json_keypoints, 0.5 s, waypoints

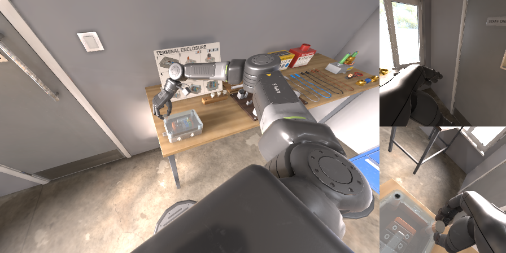R 507 -175 86, -1 0 -100, 7 100 0, 17, tips 13 28 124, 24 61 125, 6 59 125, -10 40 59, -21 40 53. L 295 444 448, 74 -9 -66, -40 -86 -33, 96, tips 15 12 123, 21 -106 124, 4 -106 125, -13 -107 122, -28 -104 102. Base. Head -32 50. Camera 60 -40 552, 53 -34 -78, -54 -84 1
{"right": {"points": [507.4, -174.1, 205.9, 505.5, -193.0, 86.0, 507.9, -156.2, 85.8], "thumb": [13.2, 28.3, 124.1], "index": [24.2, 60.9, 125.1], "middle": [5.8, 59.3, 125.2], "ring": [-9.7, 40.1, 58.8], "little": [-21.1, 39.7, 53.0]}, "left": {"points": [205.9, 455.2, 527.5, 272.0, 394.7, 428.9, 318.1, 494.1, 467.0], "thumb": [15.0, 12.0, 123.1], "index": [21.1, -105.6, 124.2], "middle": [4.0, -106.2, 125.3], "ring": [-12.6, -106.9, 121.5], "little": [-28.2, -104.4, 102.2]}, "base": [0.0, 0.0, 0.000], "head": [-0.565, 0.881]}

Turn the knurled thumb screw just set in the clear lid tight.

{"right": {"points": [505.9, -175.8, 205.2, 497.6, -184.2, 85.3, 513.5, -168.6, 85.2], "thumb": [16.9, 42.3, 120.0], "index": [22.8, 53.8, 123.0], "middle": [6.3, 51.9, 122.0], "ring": [-9.7, 41.5, 56.7], "little": [-21.1, 40.8, 51.2]}, "left": {"points": [205.4, 455.0, 527.7, 271.6, 394.5, 429.1, 317.6, 493.9, 467.3]}, "base": [0.0, -0.2, 0.000]}
